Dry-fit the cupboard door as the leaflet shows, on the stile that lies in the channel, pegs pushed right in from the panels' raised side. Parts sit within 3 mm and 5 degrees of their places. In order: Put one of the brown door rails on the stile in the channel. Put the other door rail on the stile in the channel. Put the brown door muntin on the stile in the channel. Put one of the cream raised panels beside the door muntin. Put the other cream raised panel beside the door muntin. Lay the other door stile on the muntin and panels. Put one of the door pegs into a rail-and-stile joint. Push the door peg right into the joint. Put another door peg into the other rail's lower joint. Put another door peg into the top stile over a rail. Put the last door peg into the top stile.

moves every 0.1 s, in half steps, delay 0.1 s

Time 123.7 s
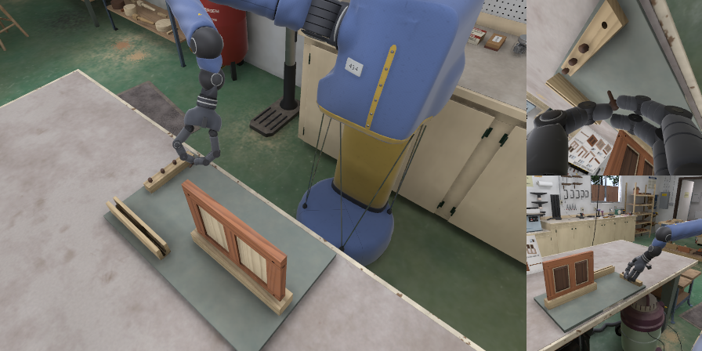C550 R442695426473577443591539510000t500486658i515512661m485505658e416605570

R538502458513460547500
R536502457513460547500e504472412
R537502456515462547500
R537500456517462548500
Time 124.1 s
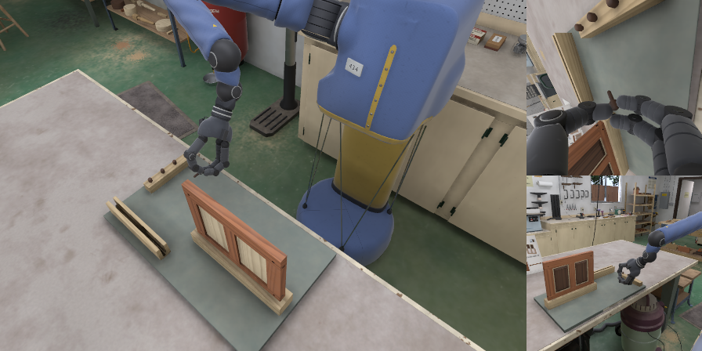C550 R449696416464572441564565540000t500486658i515512661m485505658e416598550

R537502456520464548500
R537502456521464549500e525466383
R536500457521466549500e534464382
R536500457523466551500i500492496e541466380
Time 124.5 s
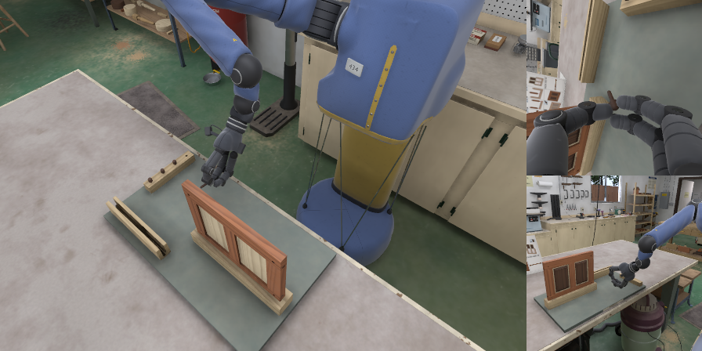C550 R456697407457567440528573562000t500486658i515512661m485505658e420590524

R537502456524466549500e549472377
R537502456525468548500e556472377
R536502457527470549500e565474377
R532504456527472546500e568478388
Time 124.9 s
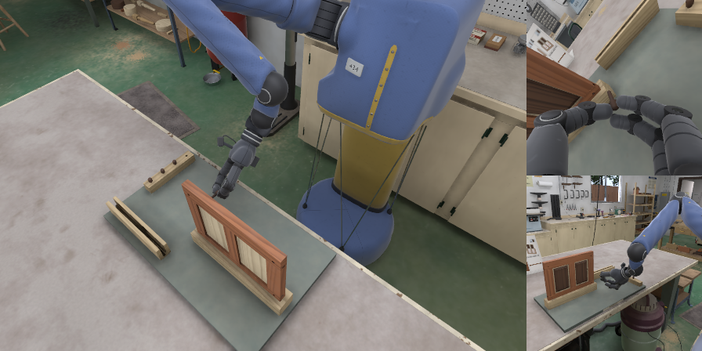C550 R464698396448560439478560577000t500486658i515512661m485505658e432581496

R517508452520478538500e562480411
R501510449515484529500e539496438
R486512454508492515500e504518477
R479512466
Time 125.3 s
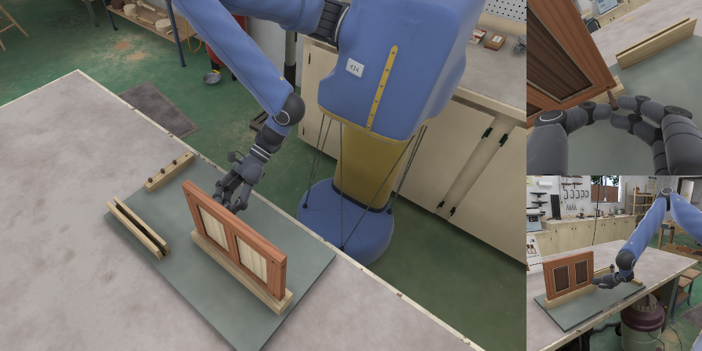C550 R465700385443555439453539579000t500486658i515512661m485505658e445577476

R486506483500500500500
hold
R506496500t500504498
Rt500502499i500494497m500502501
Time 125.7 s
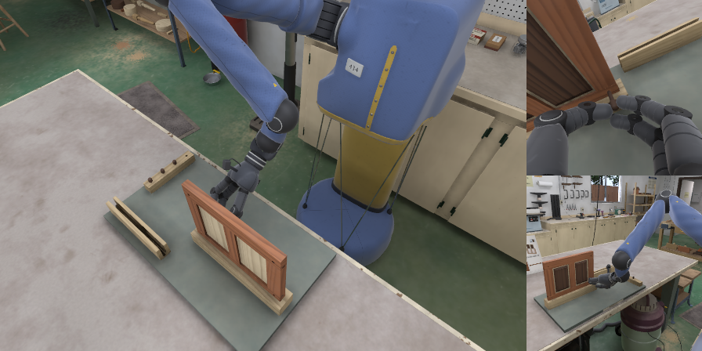C550 R462702382443555439453538579000t500486658i515512661m485505658e443580475

R503500500t500501500
R501510493498508499500
R500520487497514500500
R500518487499510502500
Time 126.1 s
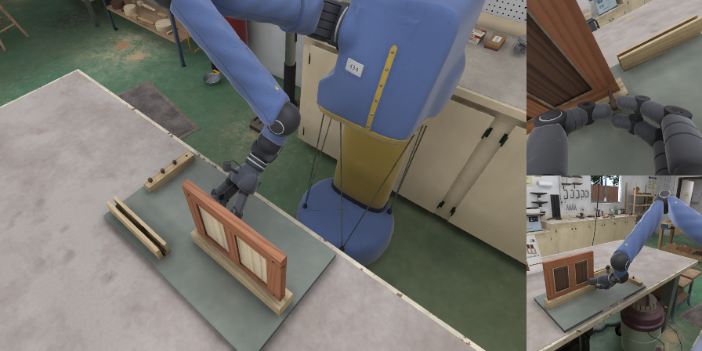C550 R462704381441555441456539581001t500485659i515512661m485506659e444580473

R499508492t500503498
R497502495i500495497
R497502495
R500502494t500502499
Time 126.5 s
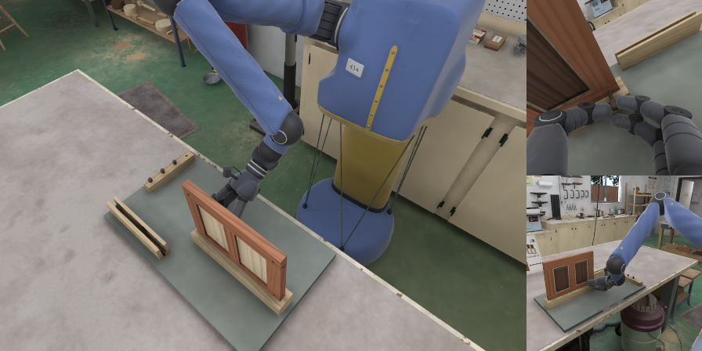C550 R461706379439554443458539582001t500485659i515512660m485506659e447583468

R501500496t500502499
Rt500503499i500494498
Rm500499500
Rt500504498i500493497
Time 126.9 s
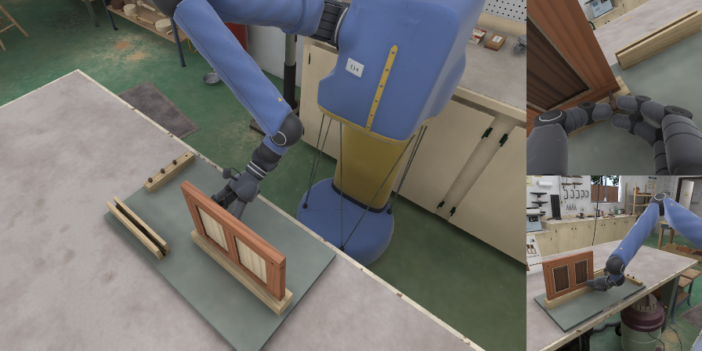C550 R461707378439554442458539582001t500486658i515512660m485506659e447583468

Rm500498499
R500496497t500505498i500492496
R495496490
R492496485
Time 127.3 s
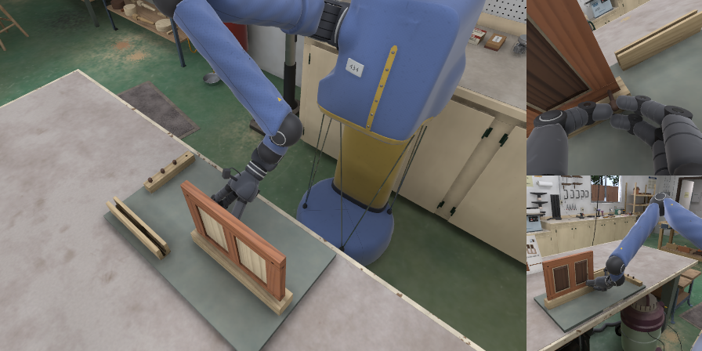C550 R461707378439554442458539582000t500486658i515512660m485505658e446583468

R492496488
Ri500496500m500500501
Rm500500501
Rt500504498i500496499m500499500
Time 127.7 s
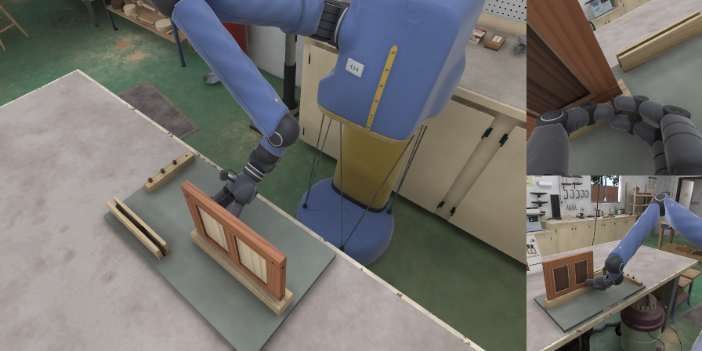C550 R459706377439554443458539582000t500488657i515509659m485505658e446584469

Ri500495499
hold
hold
hold
R508496506503502497500
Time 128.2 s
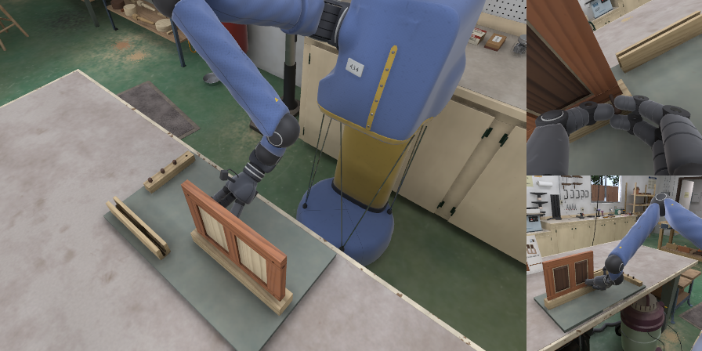C550 R459706377439554442458539582000t500488657i515509659m485505657e445584469

R512490513507502495500
R514484514511502491500m500499500
R512480513512502489500t500503499i500497499m500499501e487482534
R509484508508500494500t500502499i500498499
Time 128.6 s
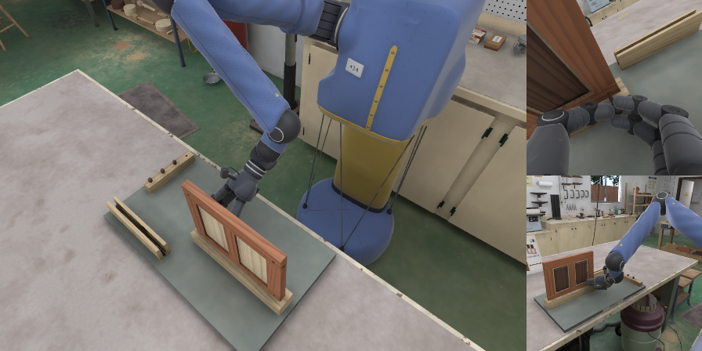C550 R460705378440558445460538584000t500489657i515507659m485504658e445582471

Rt500503499i500498499m500498500
R503498500501500498500i500497499
Rt500504498m500498499
hold
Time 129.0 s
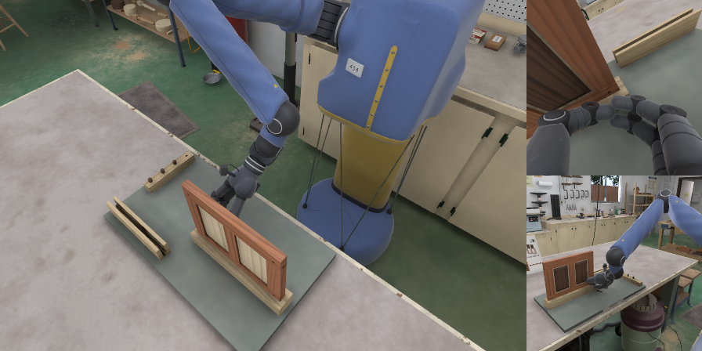C550 R462703380442563448462535585000t500491657i515505658m485504659e444580474

hold
Rt500502499
R509492508t500500501i500501501m500501501
R520480520t500490505i500513506m500514506
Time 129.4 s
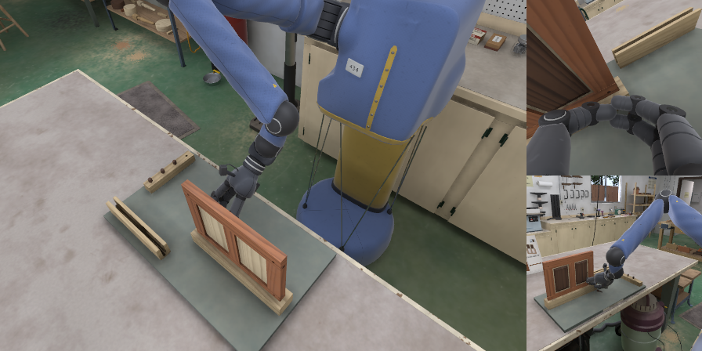C550 R462703380442563448462535585000t500491657i515504658m485504658e444579474

R528466529t500477509i500526509m500526509
R529452527t500474509i500532509m500533509e529442512
R525444523t500476506i500525505m500526505e544420516
R522442521m500515502e532436524
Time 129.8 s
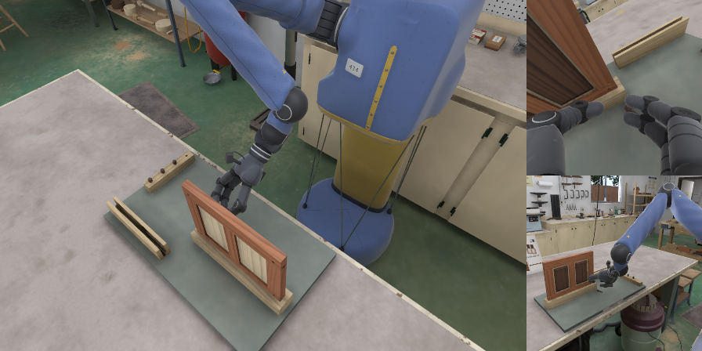C550 R466695385442563448462536585039t500469666i515531668m485531668e448572476

R517458517e509468523
R506480508t500497500
R502494501
hold
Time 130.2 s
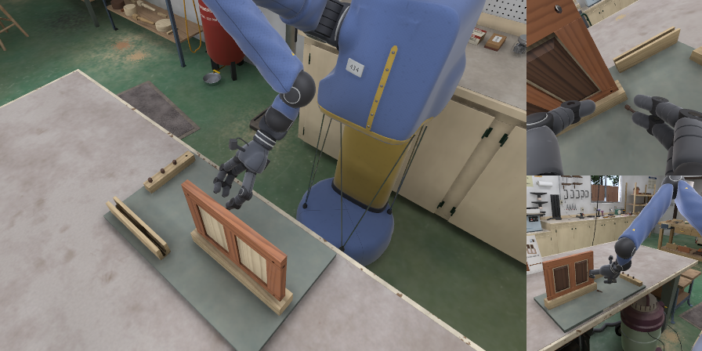C550 R469688388442563448462536585058t500459668i515540669m485540669e453561479

hold
R507500511501510483500t500496507i500503507m500503507
R506506521501522464500t500488509i500515509m500515509
R504510527503530453500t500477508i500523508m500523508
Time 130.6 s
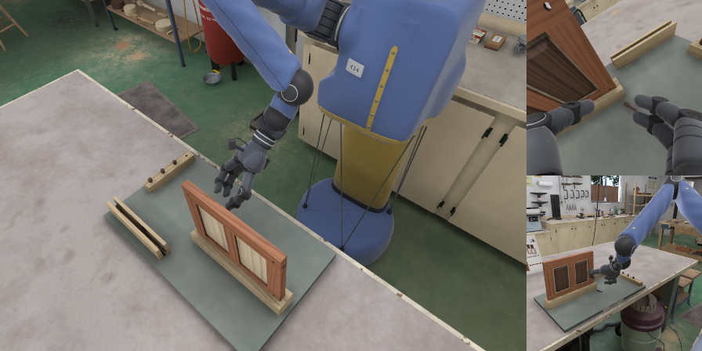C550 R469689390445568452470538587064t500456671i515542672m485543673e452562481

R504512529507536448500t500474503i500527503m500527503
R505512531511540447500t500474501i500525501m500524501e449528564
R508510528513540448500
R508512528516542450500t500490500
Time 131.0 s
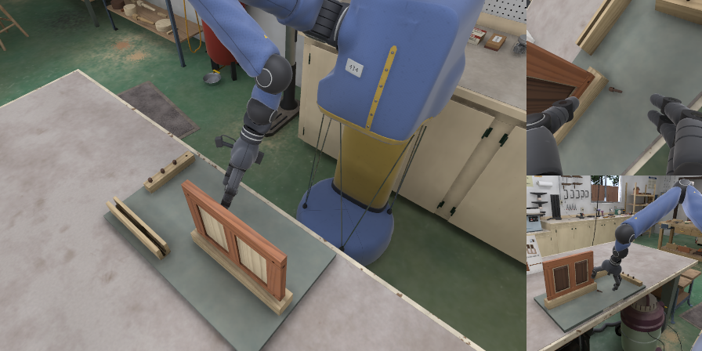C550 R470693397464588469510537592125t500426677i515573678m485573679e441566495

R505514528517544455500
R502516528520546457500
R504516527522546461500t500501500e474538509
R497526516519538471500
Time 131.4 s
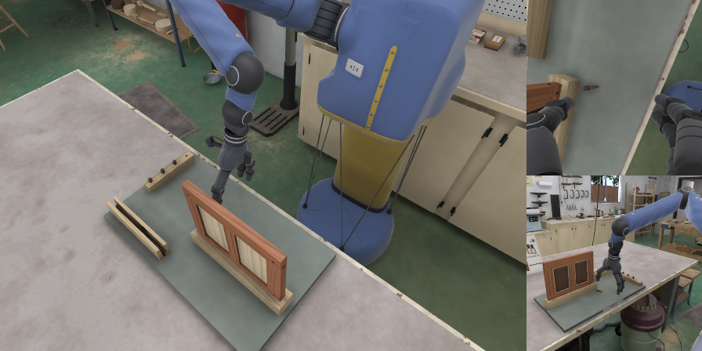C550 R471697403488599489550515585136t500419677i515578678m485577679e433575502

R493534502517530480500
R489538491510516488500
R487530484
R492516491
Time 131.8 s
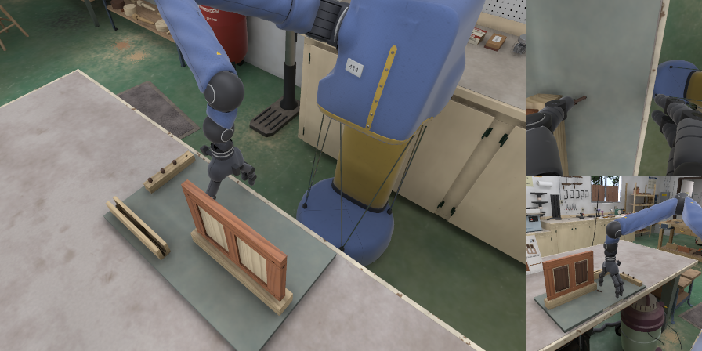C550 R469705403501600500566499575134t500420677i515578678m485577679e430582499

hold
hold
R496506492503500500500
R489516485504500498500
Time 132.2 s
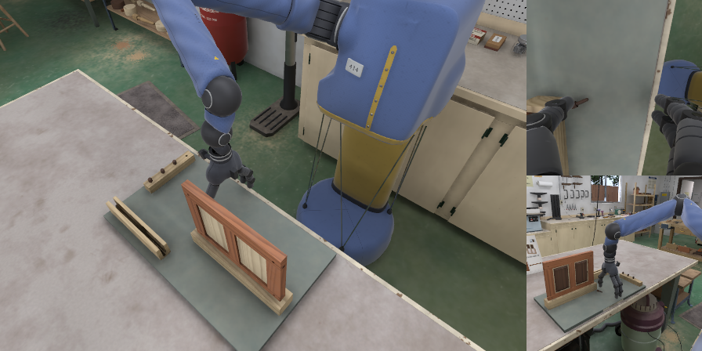C550 R468706402501600500566499575134t500421677i515578678m485577679e430584498

R492520488
R498518496
R507514501500500500500
R514510502e501506493
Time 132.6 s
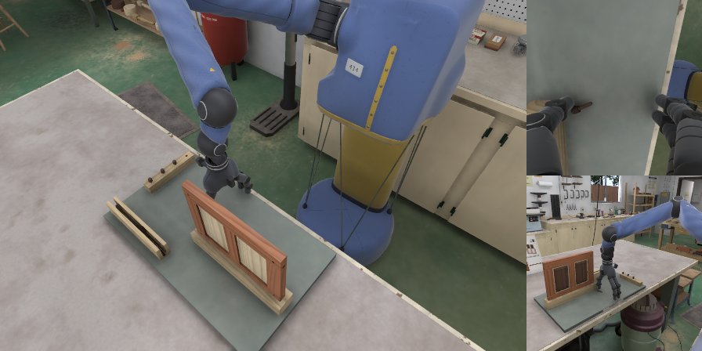C550 R467711400502600502566497575134t500421677i515578678m485577679e430587495

R518504500
R523500498
R524498499
R526498501
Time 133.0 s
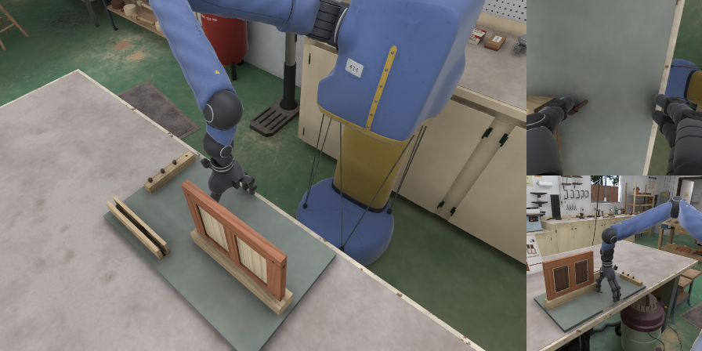C550 R470712400502600502566497575134t500421677i515578678m485577679e430587493

R526496501
R524496502
R524496502
R523498504
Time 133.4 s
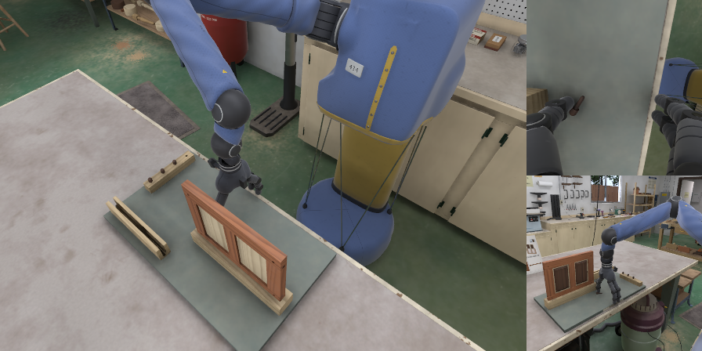C550 R475712400502600502566497575134t500421677i515578678m485577679e431587491

R523498507
R525498508
R524496509
R519492508
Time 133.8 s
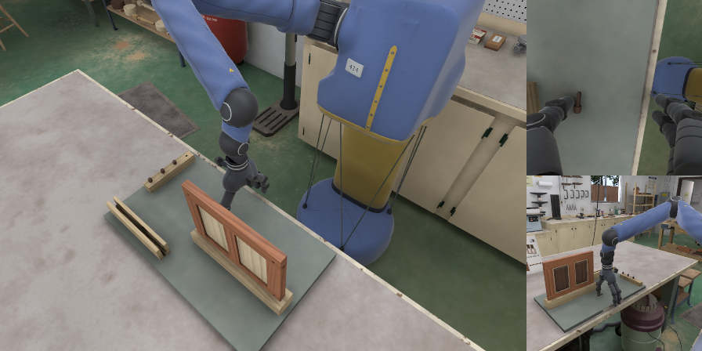C550 R480712402502600502566497575134t500421677i515578678m485577679e432587490

R512474505e502488507
R503456503e504476514
R499446502e504474517
R497450500e504478517
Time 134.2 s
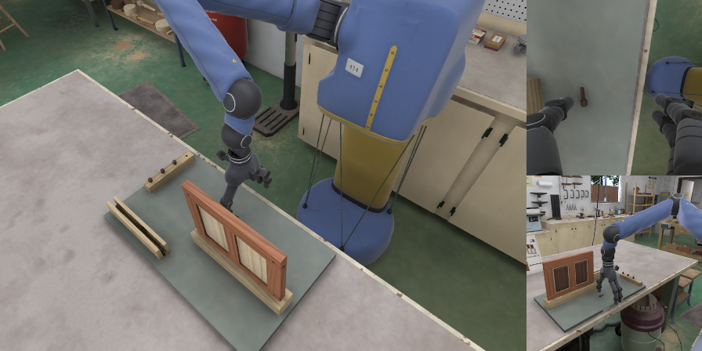C550 R481706403502600502566497575134t500421677i515578678m485577679e432583492

R499470502e502488510
hold
R503498500
hold
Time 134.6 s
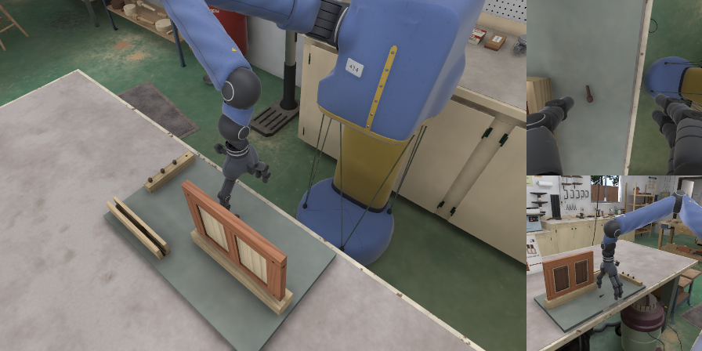C550 R481701403502600502566497575134t500421677i515578678m485577679e433580494

R503498500t500504500i500496500m500497500
R503500497500504500500t500512500i500488500m500489500
R502502491500508503500
R502502488500510503500t500509500i500489500m500489500
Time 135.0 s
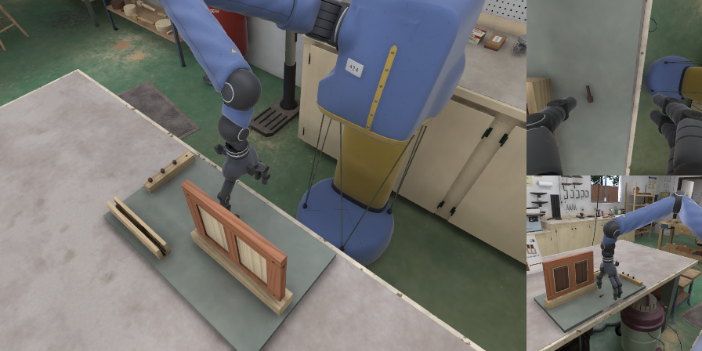C550 R480701402502600502567497574121t500428677i515571678m485571679e433580494

R502502488500510503500t500505500i500488500m500489500
R502504488500510503500t500504500i500488500m500489500
R503504490500508503500t500505500i500488500m500489500
R503504490500508503500t500507500i500488500m500489500
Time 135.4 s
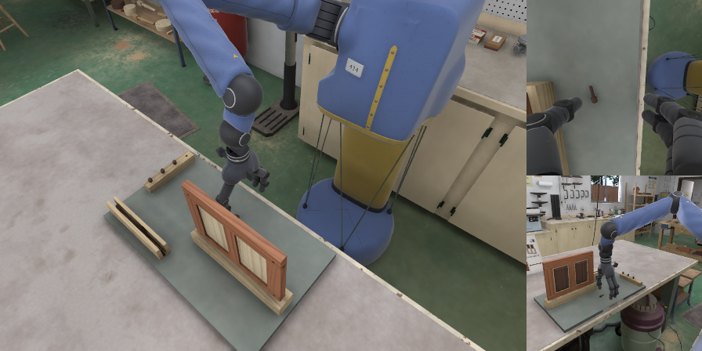C550 R480702400500600502573498569100t500435677i515557678m485558678e434581490

R501504490500510503500t500509500i500488495m500489498
R501504490500510503500t500509500i500488490m500488493
R501504490500508503500t500509499i500487483m500488487
R501504490499508504500t500508500i500489487m500487484
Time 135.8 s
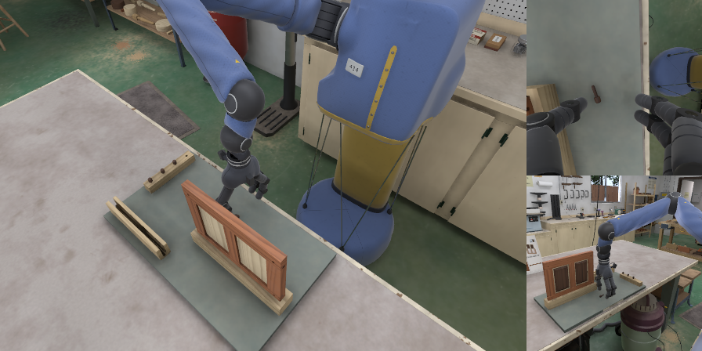C550 R480704397499600503577499563075t500445677i515541671m485543674e435582487

R501504490499508504500t500511492i500489491m500489488
R501504490500508503500t500512488i500490497m500490494
R499504489500508503500t500512484i500494499m500491498
R498506487500508503500t500512488i500495500m500494500
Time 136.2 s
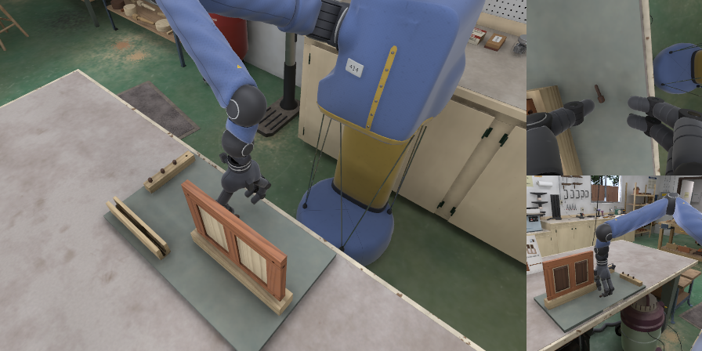C550 R479705395497600503581501558047t500459668i515528660m485530660e436583484

R498506487500506503500t500509493i500495500m500495500
R499506489500504503500t500507498i500496500m500496500
R498504490t500505500
R496504492500502500500t500505500
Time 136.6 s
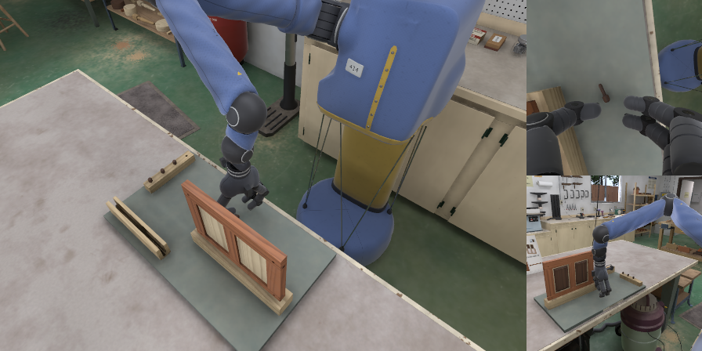C550 R478707392495600504583502555032t500469658i515523660m485524660e438584481

R496506492t500503500
R496506492t500503499i500499499m500499499
R495504493t500503500i500500501m500500501
R495504493t500502500i500499500m500499500e501502496
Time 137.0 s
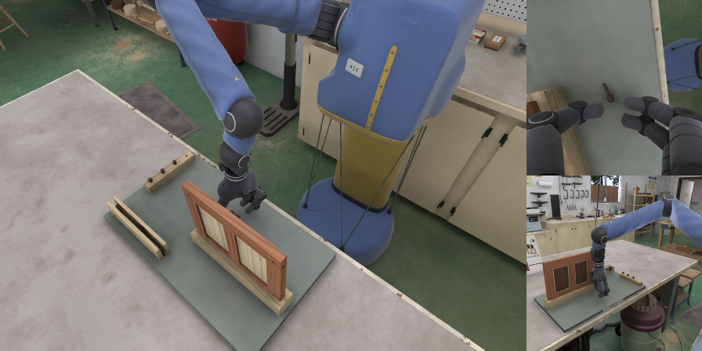C550 R477709391495600504584502554026t500474658i515522660m485522660e438585480

R497504495t500503499i500497499m500497499
R498500496t500501500i500501500m500500499
Ri500501500m500501500
hold
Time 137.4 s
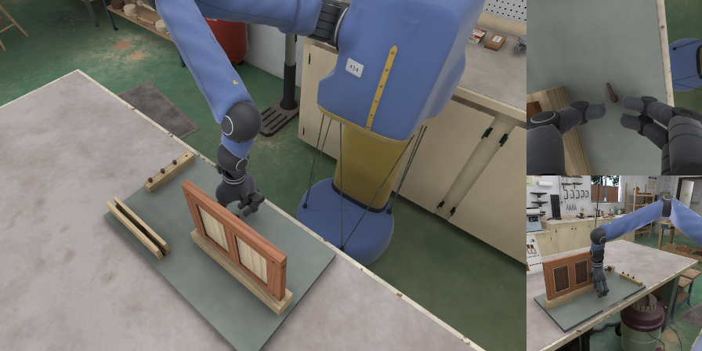C550 R475710389495600504584502554022t500477658i515521659m485521659e438585479

hold
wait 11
R503516503
R502532504502500501500
R500534503
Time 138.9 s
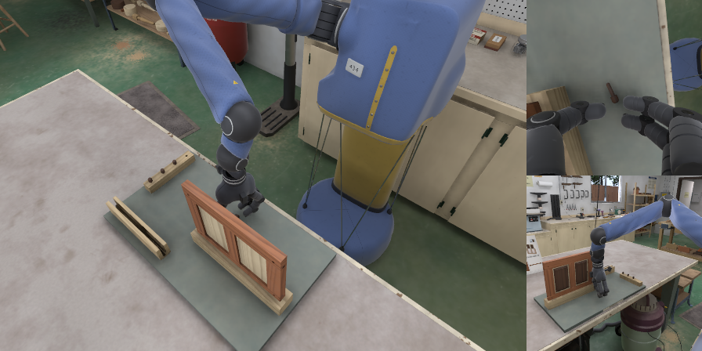C550 R475711389495600504584502554023t500476658i515522660m485522660e438586479

R503524500
R503510500
R504500501
hold
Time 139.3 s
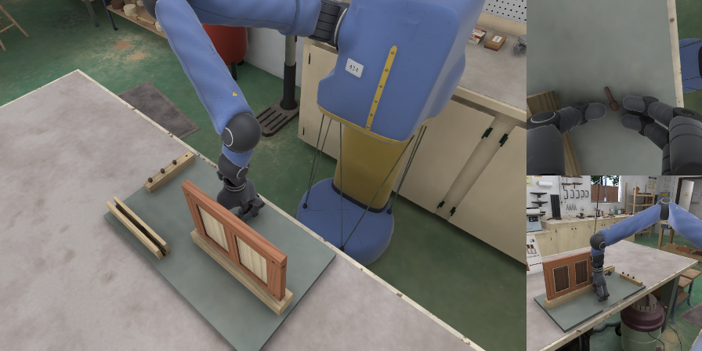C550 R475717390495600505584502554023t500476658i515522660m485522659e437590477

Rm500501501
Rt500504500i500496500m500497501
Rt500505500m500496501
Ri500495500
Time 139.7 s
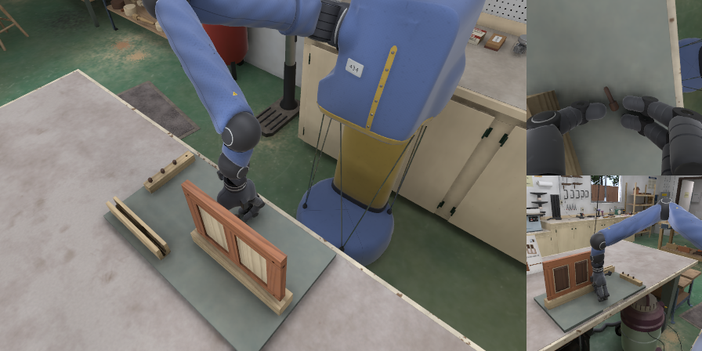C550 R475717390495600504584502554022t500477658i515522660m485521659e437590477

Rt500504500i500495500m500496500
Ri500495500m500496500
Rt500503500i500495500m500496500
Rt500503500i500495500m500496501
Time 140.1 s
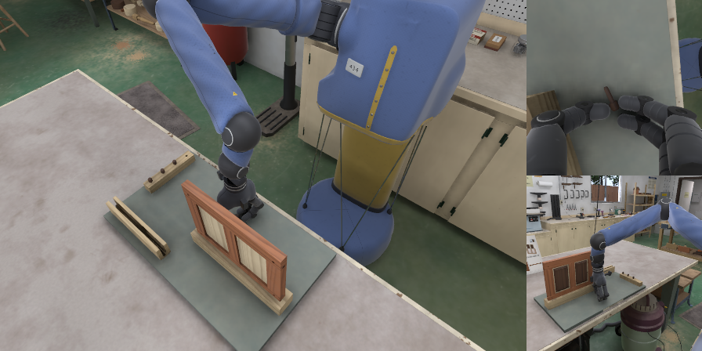C550 R475717390495600504584502554011t500482658i515515660m485516659e437590477

Rt500504500i500495500m500496501
Rt500504500i500495500m500496501
Rt500499500i500501500m500496501
Rm500495500
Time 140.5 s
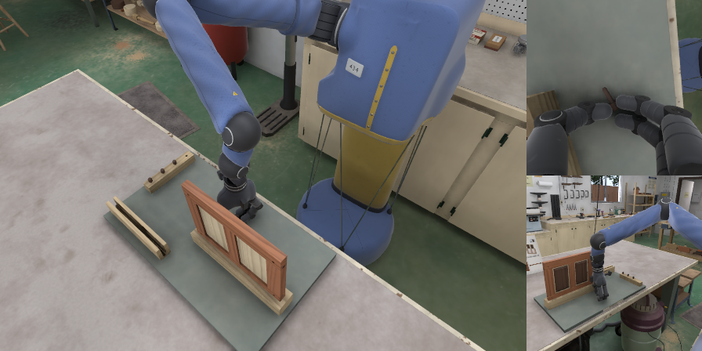C550 R475717390495600504584502554003t500485659i515512661m485511660e437590477

Rt500502499i500497499m500500499
Rt500505498i500495498m500500499
Rt500507496i500493497m500499498
Rt500506497
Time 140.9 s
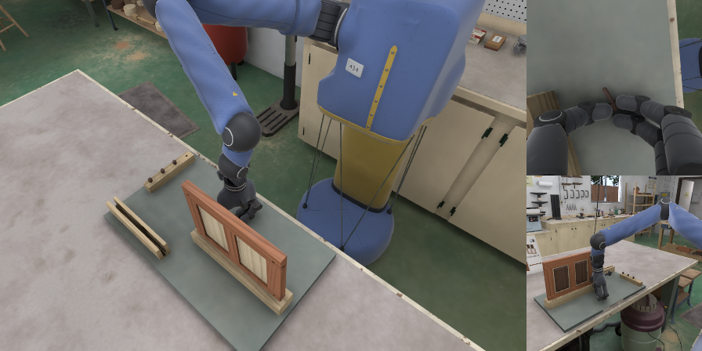C550 R475717390495600504584502554002t500486658i515512660m485509659e437590477

Ri500493497m500498499
hold
Rm500499500
Rt500506497m500499500
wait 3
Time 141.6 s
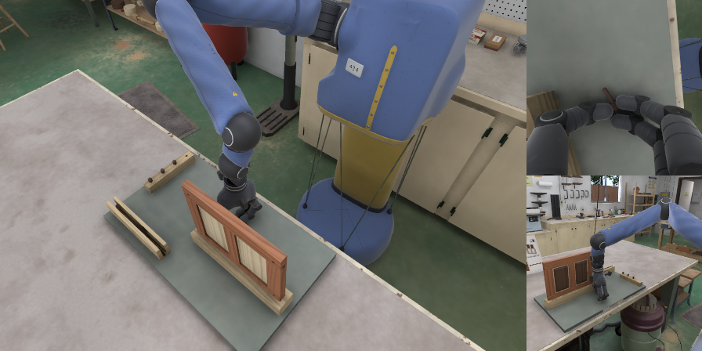C550 R475717390495600504584502554000t500487658i515512660m485506658e437590477

hold
hold
R500498500
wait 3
R503492500
R503484500
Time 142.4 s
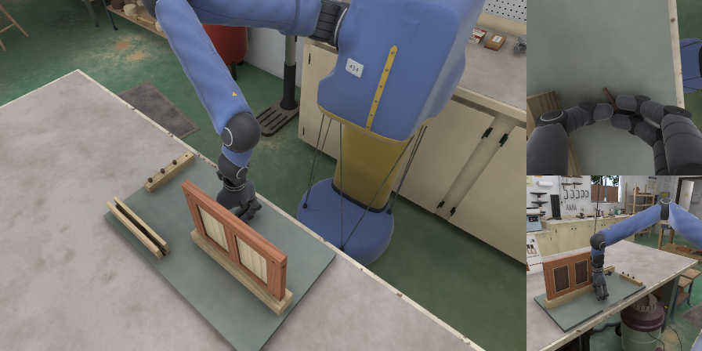C550 R475717390495600504584502554000t500487658i515512660m485506658e437590477

R504480501
R504480501
R504480501
R503476503
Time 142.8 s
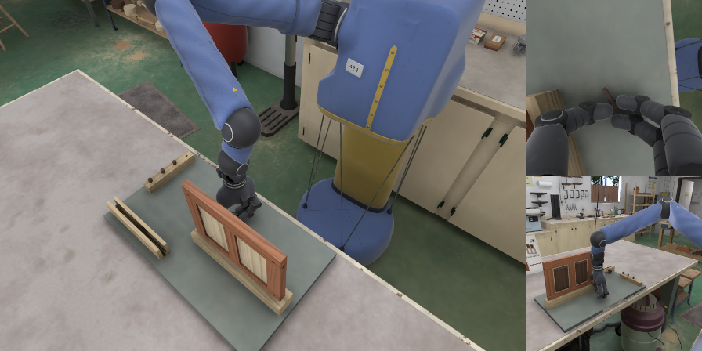C550 R475714390495600504584502554000t500487659i515512661m485506658e437588478

R505470504e506482505
R508466506
R507476504
hold
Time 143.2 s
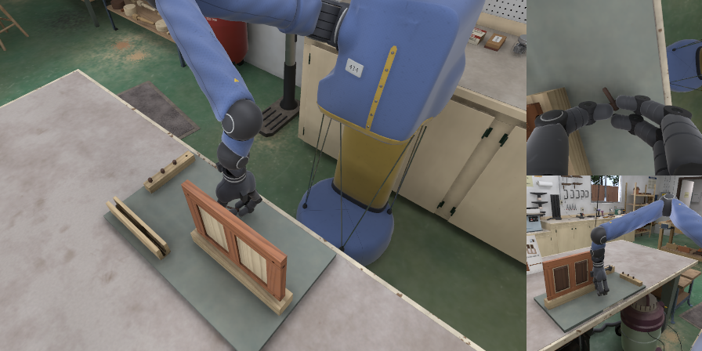C550 R476708390495600504584502554000t500487659i515512661m485506658e438584480

hold
hold
hold
R495470527499504502500
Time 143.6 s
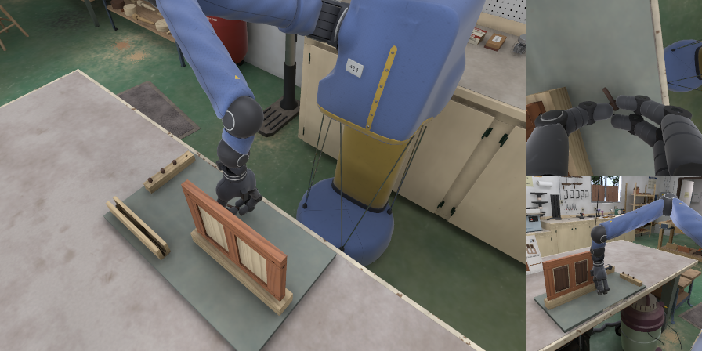C550 R476708390495600504584502554000t500487659i515512661m485506658e439583480

R485444552495508503500e479470569
R469442568483520504500e467464608
R458452575473534504500e453484633
R455468566466540503500e445510642
